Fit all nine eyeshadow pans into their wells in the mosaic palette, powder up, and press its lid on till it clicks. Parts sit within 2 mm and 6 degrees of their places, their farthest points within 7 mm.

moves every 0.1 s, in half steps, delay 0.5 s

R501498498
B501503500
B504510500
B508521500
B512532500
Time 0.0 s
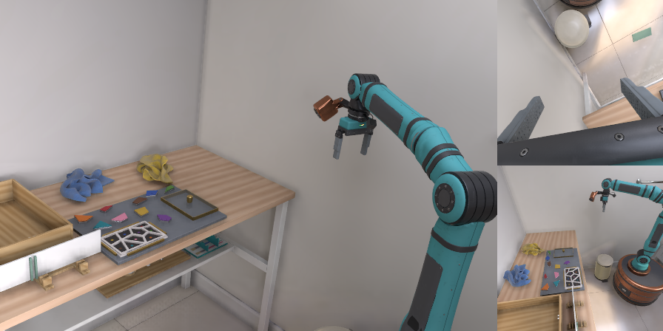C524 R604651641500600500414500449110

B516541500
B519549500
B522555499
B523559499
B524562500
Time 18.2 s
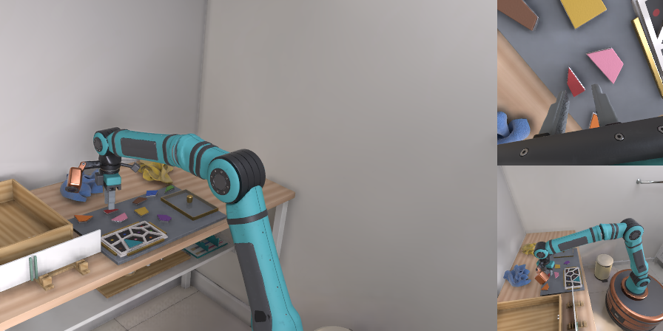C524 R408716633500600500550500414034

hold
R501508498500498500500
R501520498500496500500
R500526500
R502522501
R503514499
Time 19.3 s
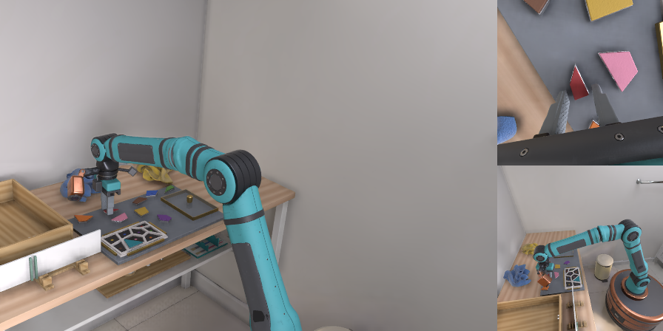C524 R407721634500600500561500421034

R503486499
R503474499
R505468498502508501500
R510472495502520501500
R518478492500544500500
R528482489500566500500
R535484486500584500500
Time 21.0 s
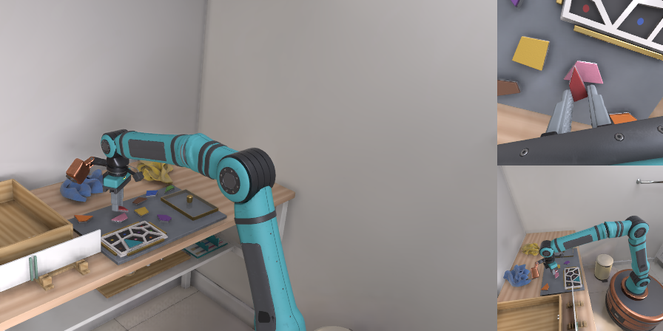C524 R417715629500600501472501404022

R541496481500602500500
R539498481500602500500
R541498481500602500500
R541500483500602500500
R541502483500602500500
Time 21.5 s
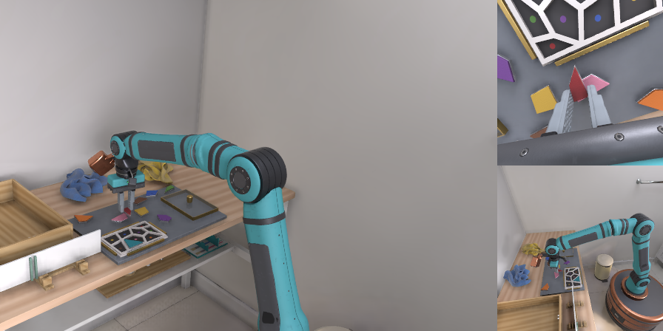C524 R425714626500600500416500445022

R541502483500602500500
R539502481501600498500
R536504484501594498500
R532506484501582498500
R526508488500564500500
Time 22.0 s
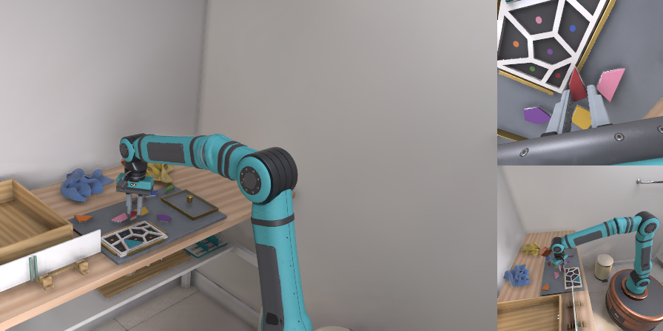C524 R432714622500600500401500513022

R518510492500544500500
R510508495500524500500
hold
R503498497500504500500
hold
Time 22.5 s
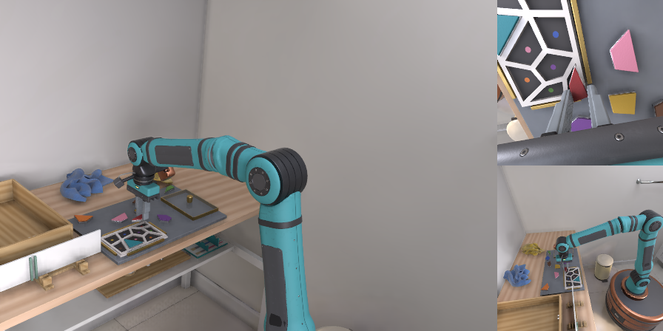C524 R439715619500600500429500570022

R503496499
hold
hold
hold
R503504499
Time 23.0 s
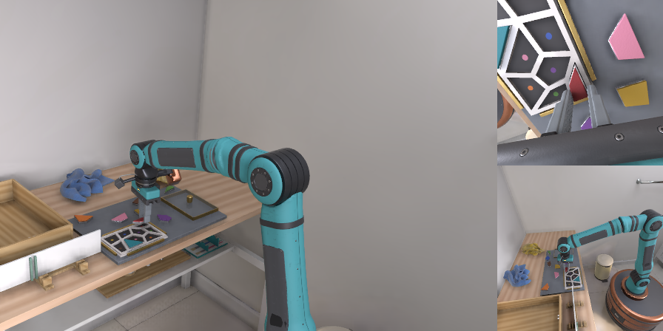C524 R441717619500600500440500580022

R503512499
R503516499
R503514499
R503512499499500502500
R501510498
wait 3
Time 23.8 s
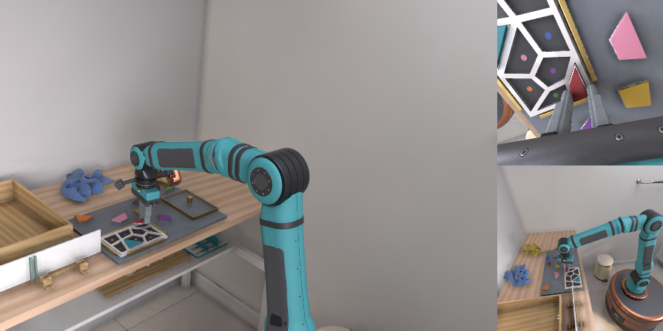C524 R441718619500600500440500580022

hold
R502498501500500500504
hold
R503492499
R503480499
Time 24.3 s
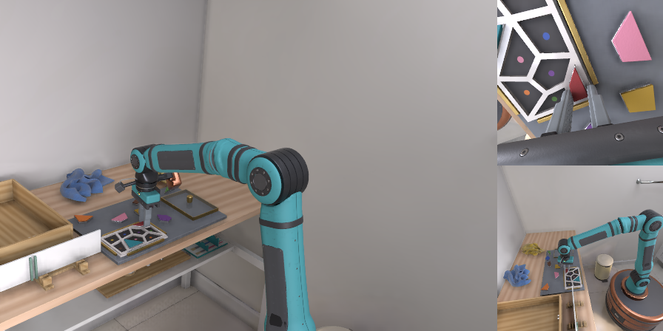C524 R441721619500600500440500580022

R504470506
R506468519500498500500
R509472544500494500500
R514478576500490500500
R520482606500486500508
R523484626500482500500
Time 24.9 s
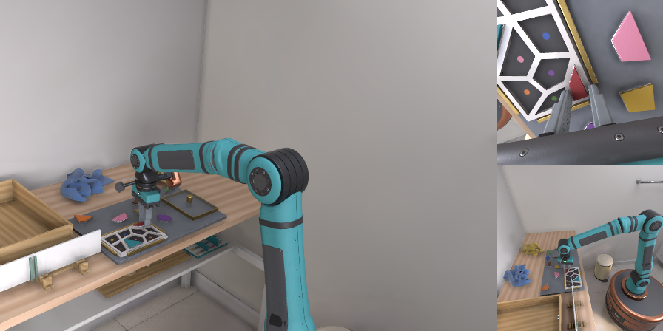C524 R441720619500600500440500580026

R527486637500480500500
R526490640502480501500
R528494641502480501500
R528496641503482499500
R528498641503482499500
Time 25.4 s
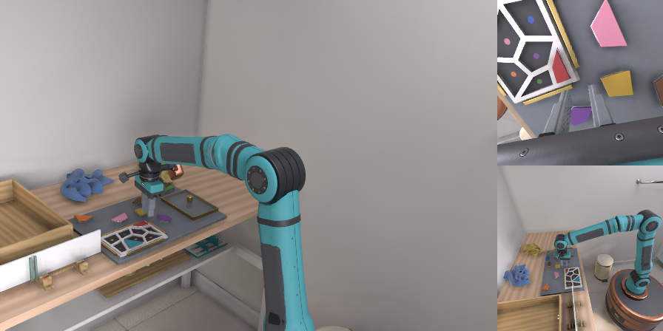C524 R443715629500600500436500577034

R526502640502482501500
R526506634500482500500
R523508624500482500500
R519512601500486500500
R515516574502490501500
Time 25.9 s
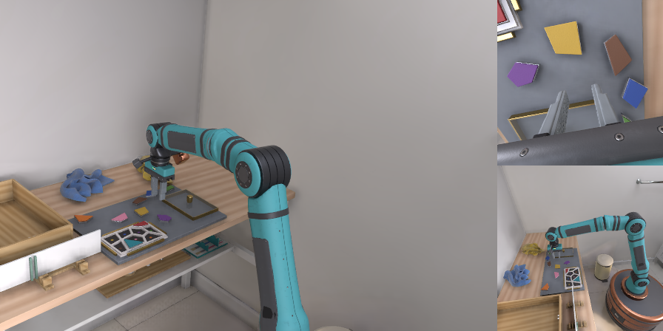C524 R447713656500600500426500568034

R509514544502494501500
R505508521
hold
hold
hold
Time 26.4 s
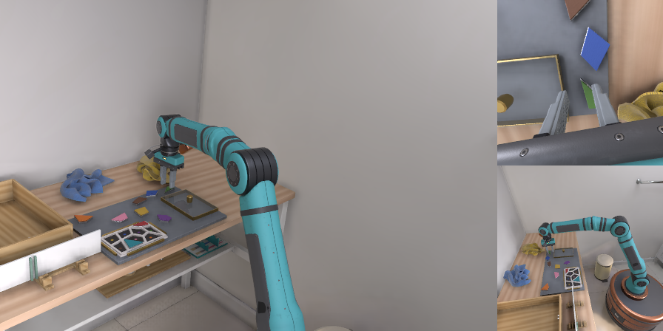C524 R451715683500600499419500558034

hold
hold
hold
R499496497
hold
hold
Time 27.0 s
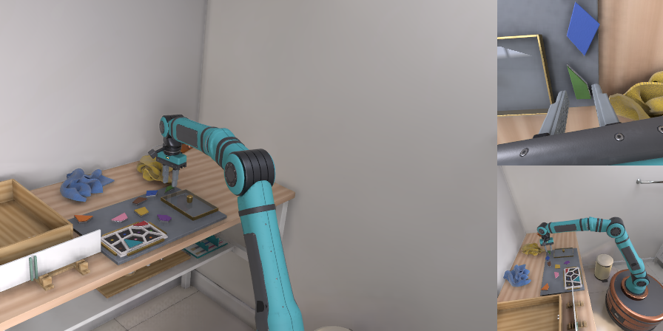C524 R452717688500600500417500556034

hold
R501508498
R502520501
R502526501
R502524501
R501514498
R501506498500500500486
hold
R501498498
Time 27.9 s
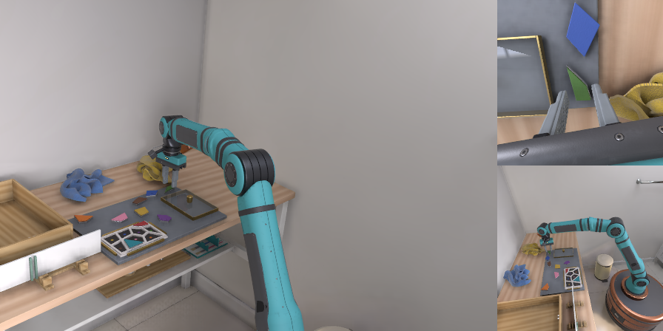C524 R452718688500600500417500556034

hold
R501496498
R501486498
R500472496
R499462485500494500500
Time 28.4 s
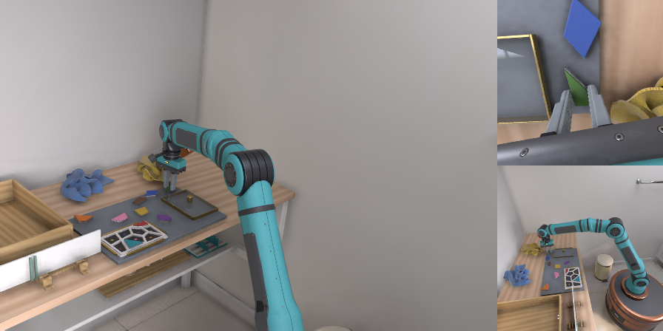C524 R452722689500600500417500556022

R499460470500486500500
R497462441500468500500
R495466412500454500500
R492470386500440500500
R491472371500434500500
R492478364500430500500
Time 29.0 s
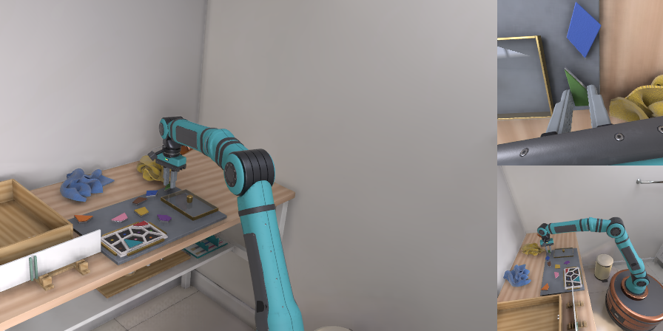C524 R452718688500600500416500555022

R492482362500428500500
R491488362500428500500
R491490362500428500500
R492496362500428500500
R492498364499428502500
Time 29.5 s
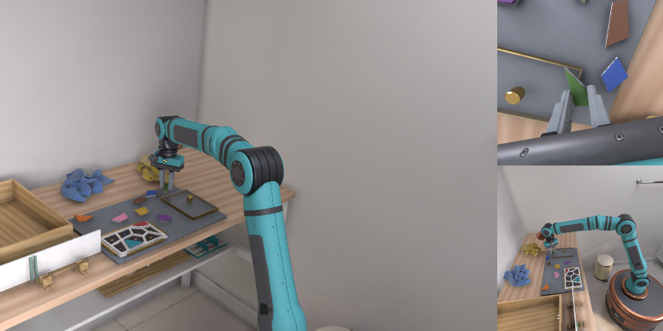C524 R451712669500600500403500523022

R492504364499428502500
R492508364497430501500
R492512375498436499500
R495516389500444500500
R496522415500456500500
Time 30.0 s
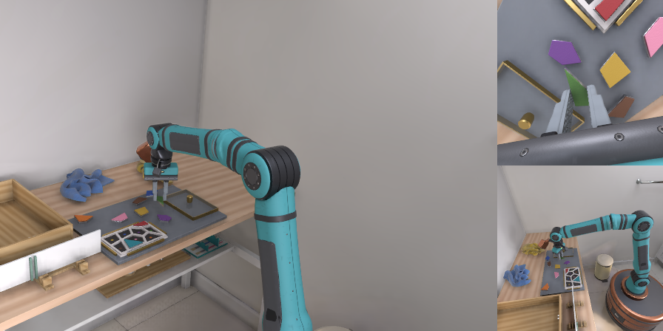C524 R449711642500600501404501473022

R499526442499470502500
R499520468
R502512484497492501500
hold
hold
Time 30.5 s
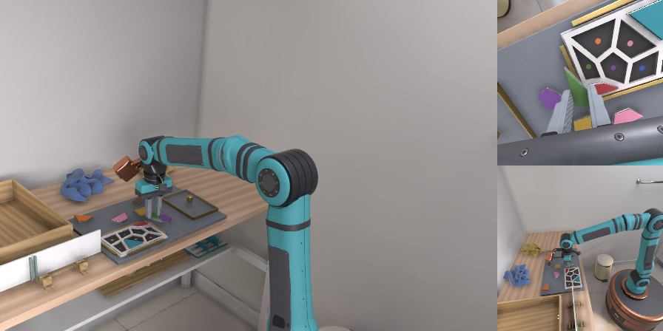C524 R448713617500600501425501434022

R501498498500500500500
hold
hold
R502504501
R502512501
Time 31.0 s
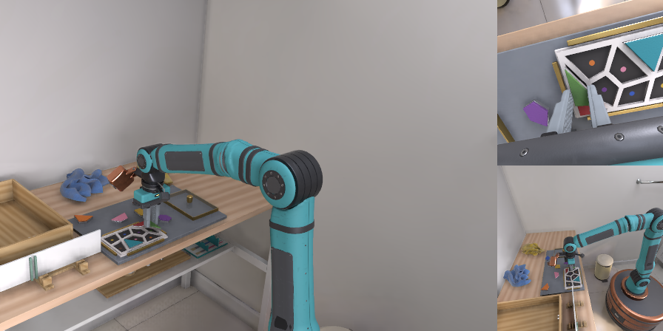C524 R447717611500600500433500426022

R502516501
R502514501
R502512501
R502508501
R501506498
hold
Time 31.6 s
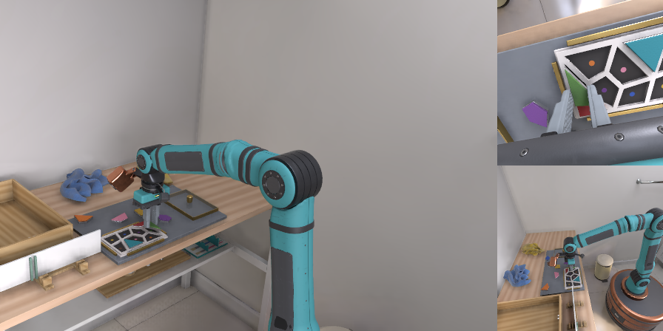C524 R447717611500600500433500426022

hold
hold
R502498501500500500504
hold
R502496501
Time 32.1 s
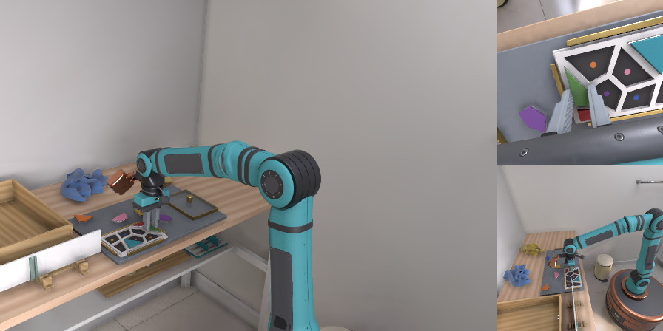C524 R447720612500600500433500426022

R503486499
R500474500
R496468511500494500500
R489468528500488500500
R477472560500476500500
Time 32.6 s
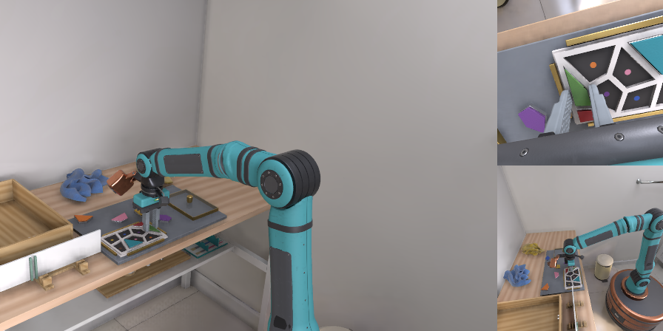C524 R447720612500600500433500426026

R466476590500466500534
R456482616500456500500
R450488631500450500500
R447492638500446500500
R447498638502446501500
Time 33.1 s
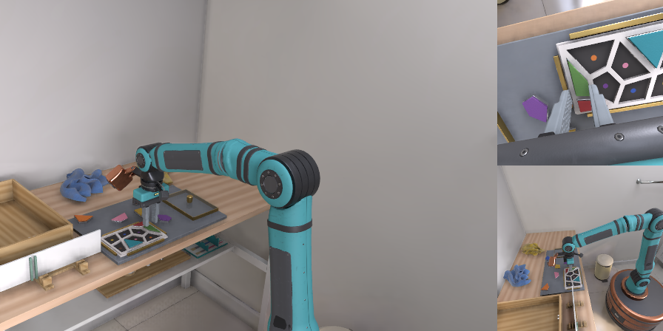C524 R446716614500600500435500424026

R451504629502450501500
R457510612502456501500
R467514586502466501500
R480518559500476500500
R490514532
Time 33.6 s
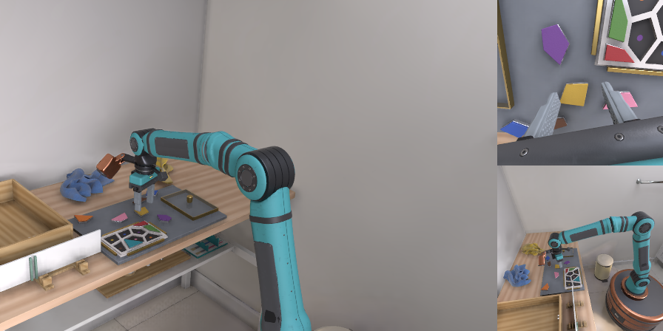C524 R436713638500600500462500407060

hold
hold
hold
hold
hold
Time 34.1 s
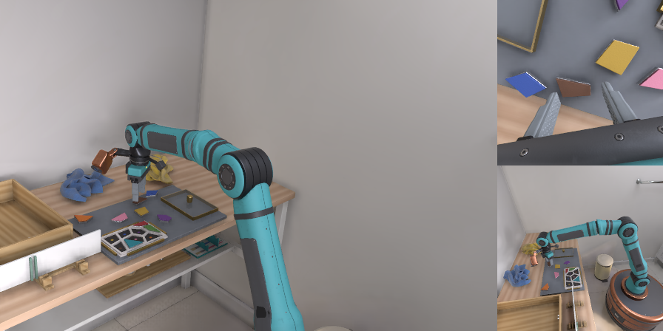C524 R429716657500600500487500401060

R500510500
R500520500
R500526500500502500500
R501524498
hold
R503506499502500501487
hold
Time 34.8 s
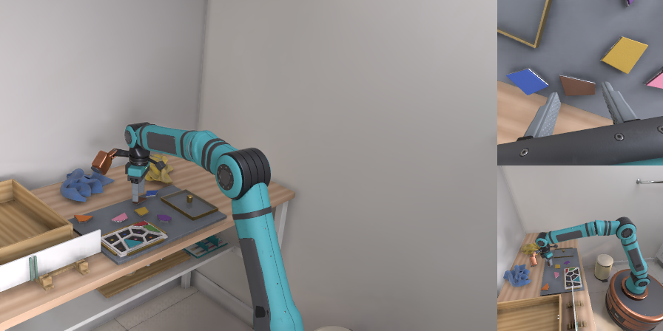C524 R428717658500600500489500401060

hold
hold
hold
R502486501
R501474498
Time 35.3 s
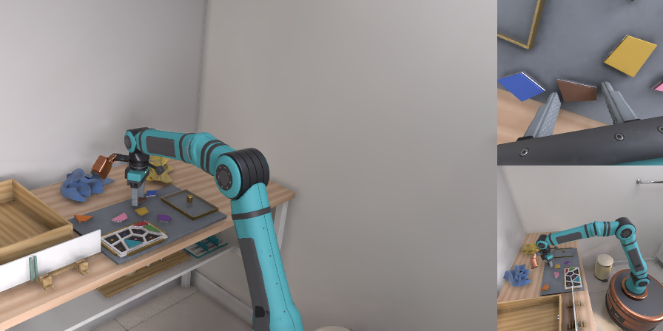C524 R428722658500600500488500401054

R501468487500496500500
R501468470500488500500
R501474441500476500500
R504476412500462500500
R503478386500454500500
R503482373500448500500
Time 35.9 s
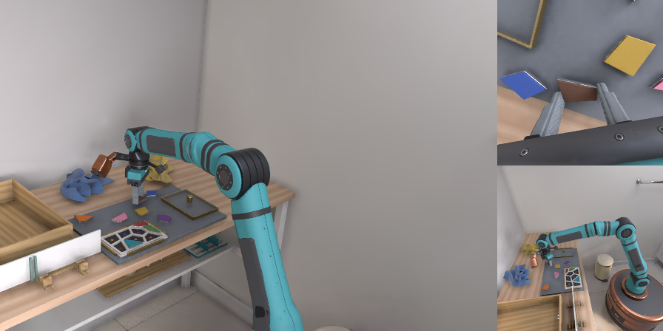C524 R428720658500600501488501401048

R502486366498444499500
R504488365498444499500
R503490364497442501500
R503492364497444501500
R503494364497444501500
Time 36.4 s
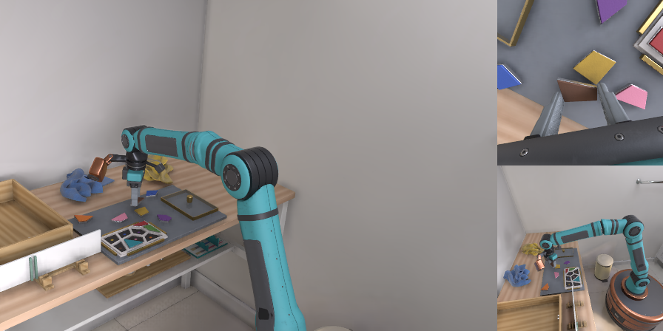C524 R428715643500600501509501400048

R503498364500444500500
R504500365500444500500
R504502367500444500500
R504504377498448499500
R503506390498454499500
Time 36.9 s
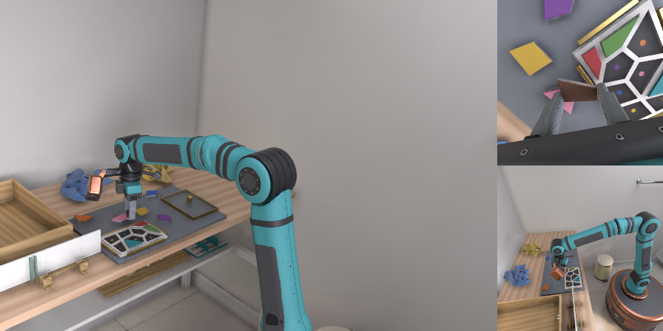C524 R429714617500600501547500412048

R504510416498466499500
R503512441498476499500
R502510467
hold
R502500494499498502500
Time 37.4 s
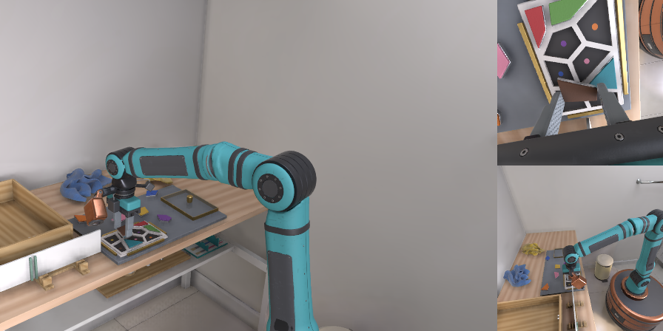C524 R429714591500600501576501435048

hold
hold
hold
hold
R503498499
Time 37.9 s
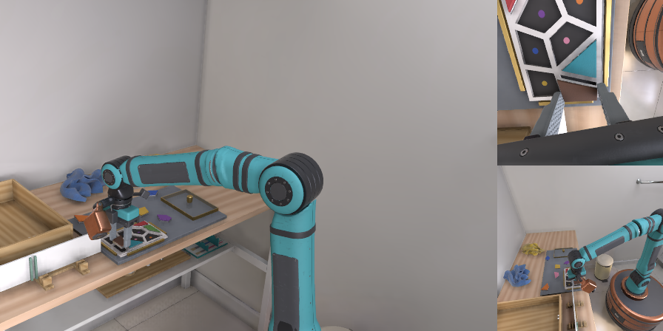C524 R429717581501600500584500446048

hold
R504498500
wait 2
R503504499
R503510499
R503514499
R503514499
R503512499
R502510501
hold
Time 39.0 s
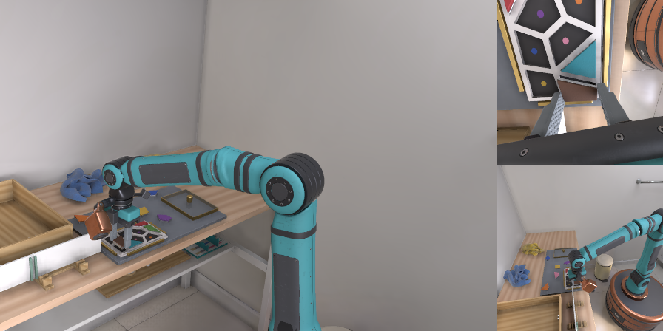C524 R430717581500600500584500446048

hold
R503500499
hold
hold
R503498499500500500504
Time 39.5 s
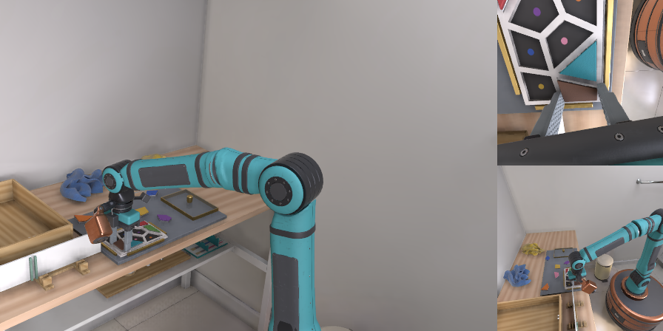C524 R429720581500600500584500446048

hold
R503492499
R503480499
R504470506
R511468517500498500500
R521470540500496500500
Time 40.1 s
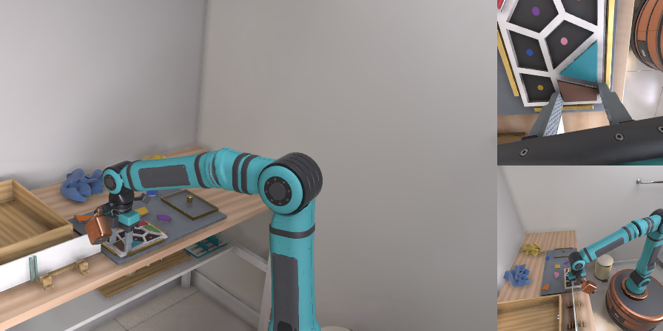C524 R430721581500600500584500446052

R536474567500494500500
R548480593500492500512
R559484610500490500500
R562488618500488500500
R564490623502488501500
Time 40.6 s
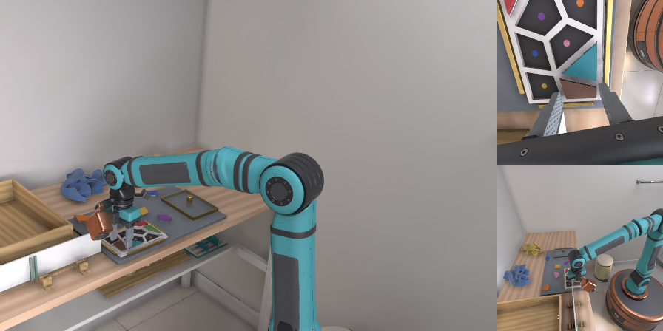C524 R430717583500600500585500447052

R566496624503488499500
R568498626503488499500
R563504620501490498500
R559508610500490500500
R548512589
